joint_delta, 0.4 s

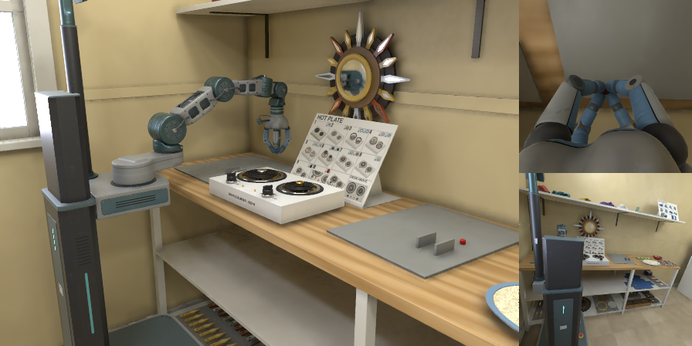R joints -16 15 53 48 -1 79 -44, 739 52 91, 0 0 -100, 70 72 0, 9, tips 0 -14 156, 14 0 157, 0 14 157, -14 0 156. Torso joints 589. Base. Camera -496 -1543 505, 56 79 -25, 81 -58 -2

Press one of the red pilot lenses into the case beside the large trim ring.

R449637240855509408405491t500510494i484500491m500483491r516500491 T499 B500500500
